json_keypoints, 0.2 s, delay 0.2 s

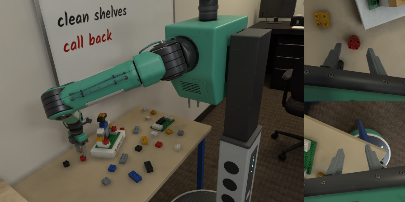R 296 -339 109, -1 1 -100, -80 -60 0, 44. L 587 350 58, 1 0 -100, -100 6 -1, 54. Base. Camera -375 888 817, 58 -69 -43, -79 -62 -6
{"right": {"points": [296.8, -339.9, 228.7, 321.3, -319.5, 108.8, 270.4, -357.6, 108.7]}, "left": {"points": [585.9, 350.9, 177.8, 549.9, 352.8, 57.5, 623.4, 348.1, 58.0]}, "base": [0.0, 0.0, 0.000]}

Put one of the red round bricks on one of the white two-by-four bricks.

{"right": {"points": [297.4, -339.8, 228.6, 321.8, -319.3, 108.6, 270.8, -357.4, 108.7]}, "left": {"points": [585.8, 350.6, 165.1, 549.9, 352.5, 44.9, 623.3, 347.8, 45.4]}, "base": [-0.1, 0.0, 0.000]}
